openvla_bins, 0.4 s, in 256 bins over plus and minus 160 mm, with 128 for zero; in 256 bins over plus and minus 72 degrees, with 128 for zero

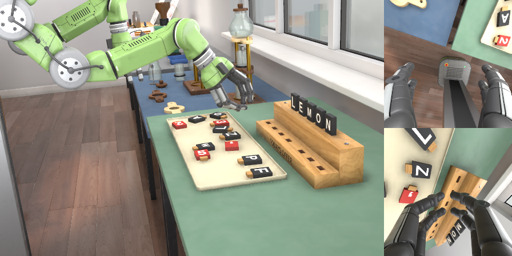R 140 -68 1321, 66 72 24, 64 -70 32, 9, tips 19 -13 146, 18 12 146, -18 12 146, -18 -12 146. L -217 -175 1622, 15 95 28, 45 19 -87, 126, tips 18 74 147, 18 -74 147, -18 -74 147, -18 74 147. Base. Camera 460, -8 -95 -31

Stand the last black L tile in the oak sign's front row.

92 129 184 84 93 124 29 128 128 128 128 128 128 128 128 128 128 128 128 128 128 128 128 128 128 255 128 128 128 128 128 128 128 128 128 128 128 128 128 128 128
